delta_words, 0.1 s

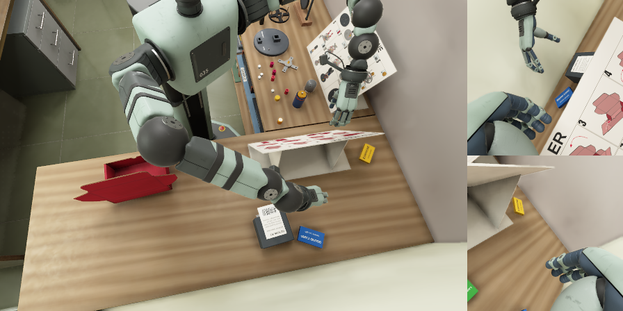R 222 697 136, 0 100 0, 98 0 21, 81, tips 13 -13 102, 17 91 104, 3 91 104, -11 92 101. L 321 624 386, 1 100 -1, 10 1 100, 50, tips 13 -8 104, 18 -71 105, 3 -71 105, -11 -71 102. Base. Camera 1754, 1 93 36, 100 -2 0

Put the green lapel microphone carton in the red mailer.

R right 15 down 47 away 14 tipaway 0t500500500i500500500m500500500r500500500 L right 0 open 1t500500499i500499500m500500500r500500500 B500500500
